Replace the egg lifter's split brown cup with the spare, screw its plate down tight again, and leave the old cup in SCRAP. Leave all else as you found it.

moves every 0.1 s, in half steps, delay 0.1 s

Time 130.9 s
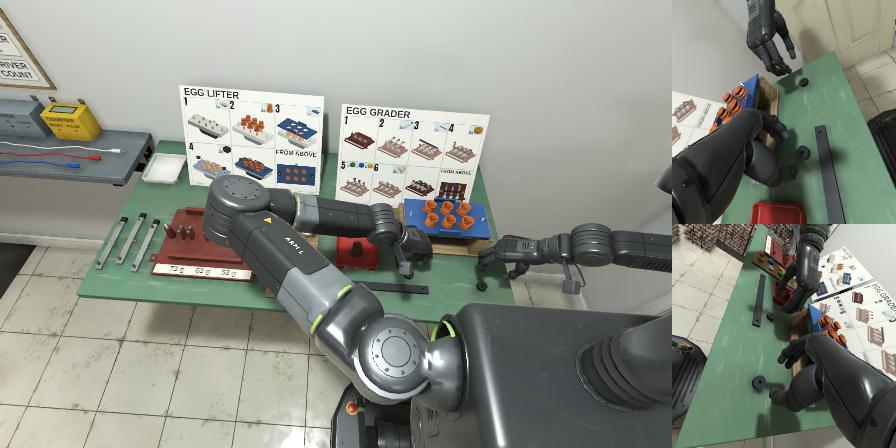C555 R611692349498600501409498541039t515519624i524574625m506573625r490540566l479539560e704619315 L559694357501600500404501470041t515481625i524425625m507426625r490460566l479461559e467613336

L503508497
R499502496l500501500
Ri500501500
hold
hold
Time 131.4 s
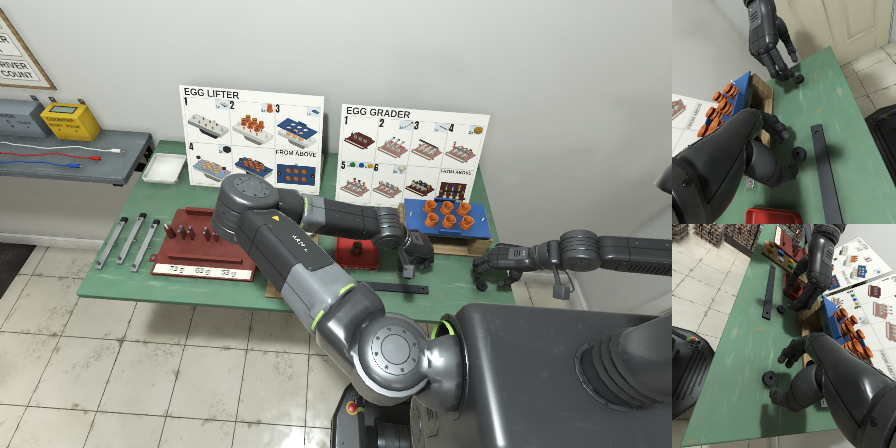C555 R612696348500600500408500539041t515519624i524575625m506575625r490541566l478539560e703620316 L560696357500600500404500471041t515481625i524425625m507426625r490460566l479461559e468614337

hold
hold
R498498501 L498498501
L496498501
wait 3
R495514497 L503516497
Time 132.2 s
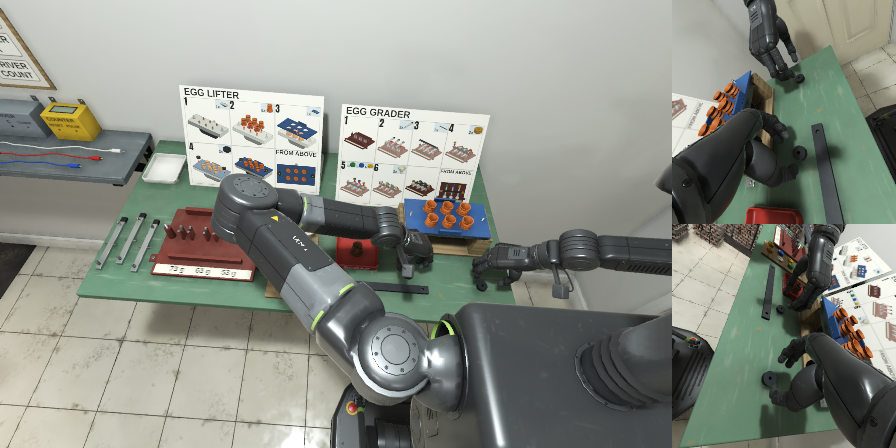C555 R611696348500600500408500539041t515519624i524575625m506575625r490541566l478539560e703620316 L560696357500600500404500471041t515481625i524425625m507426625r490460566l479461559e468614336

R492530496e491514511 L507532496
R493536498502500499500 L505536496499502498500
R497530499 L501530497
R499526498 L499526498
R499524498 L501524497
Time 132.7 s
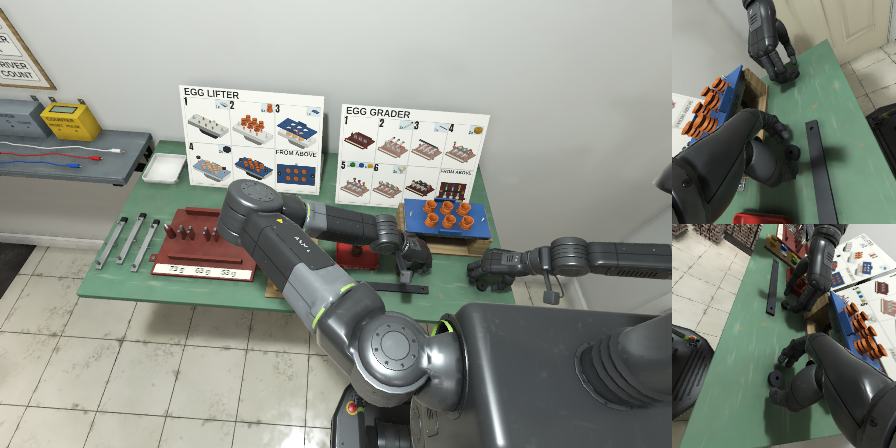C555 R610704348500600500408500539041t515519624i524575625m506575625r490541566l478539560e701624318 L561704357500600499404500472041t515481625i524425625m507426625r490460566l479461559e469619338

R499516498 L499516498
hold
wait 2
Rt500505500i500495500m500495500 Lt500493500i500505500m500506500
Rt500511500i500489500m500489500 Lt500488500i500510500m500512500
Rt500511500i500489500m500489500 Lt500492500i500511500
